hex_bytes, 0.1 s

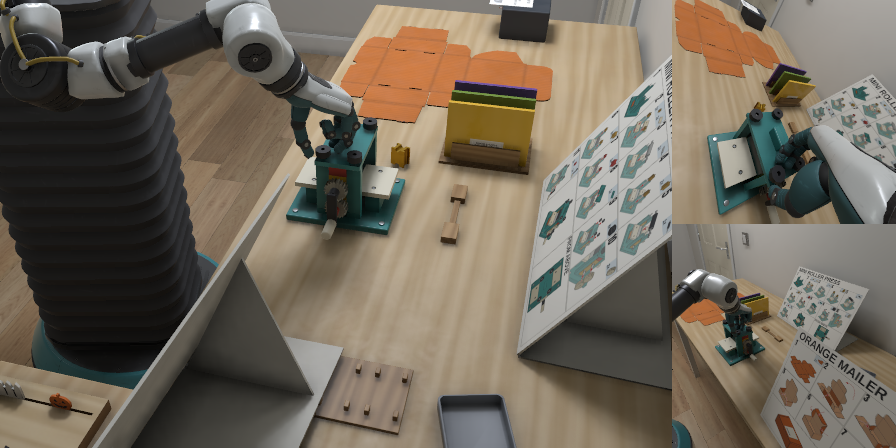R -28 581 948, -1 100 0, 89 1 45, 30, tips 15 24 124, 24 69 126, 6 69 125, -10 40 66, -21 39 60. Base. Camera 720, -1 61 79, 100 1 0

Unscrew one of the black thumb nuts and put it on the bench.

80B802803800804A6BB06800800800800800800800800800800800800800800800800800800
